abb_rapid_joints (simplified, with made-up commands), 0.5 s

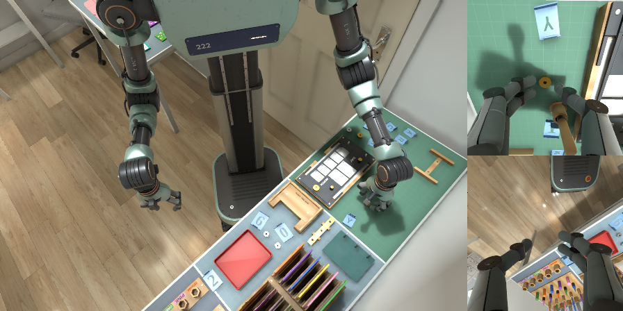R joints -5 11 114 12 -109 -85, 381 -280 202, 0 0 -100, 0 100 0, 41, tips 0 -30 145, 12 28 147, -12 28 147. L joints 2 21 72 22 -75 26, 406 398 39, 0 0 -100, -84 -54 0, 28, tips 0 23 145, 12 -22 146, -12 -22 147. Torso joints 910. Base. Camera 738 -23 1069, -50 -2 -87, 12 99 -10
T_ROB_R: MoveAbsJ [-5.1,11.2,114.2,11.8,-108.7,-85.2], v10, fine, tool0;
T_ROB_R: g_MoveTo 40.7;
T_ROB_R: Set_thumb [0.0,-29.5,145.5];
T_ROB_R: Set_index [11.5,28.3,146.6];
T_ROB_R: Set_middle [-11.5,28.3,146.6];
T_ROB_L: MoveAbsJ [2.0,21.1,71.9,22.0,-75.1,25.9], v10, fine, tool0;
T_ROB_L: g_MoveTo 28.3;
T_ROB_L: Set_thumb [0.0,23.1,145.1];
T_ROB_L: Set_index [11.5,-22.3,146.3];
T_ROB_L: Set_middle [-11.5,-22.3,146.6];
Set_torso [910.5];
Set_base [0.0,0.0,0.0];

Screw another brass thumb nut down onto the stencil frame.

T_ROB_R: g_MoveTo 41.5;
T_ROB_R: Set_index [11.5,28.5,147.0];
T_ROB_R: Set_middle [-11.5,28.5,147.0];
T_ROB_L: MoveAbsJ [3.6,19.9,66.4,21.2,-71.5,24.2], v50, fine, tool0;
T_ROB_L: Set_thumb [0.0,22.8,145.1];
T_ROB_L: Set_index [11.5,-22.2,146.4];
T_ROB_L: Set_middle [-11.5,-22.7,146.3];
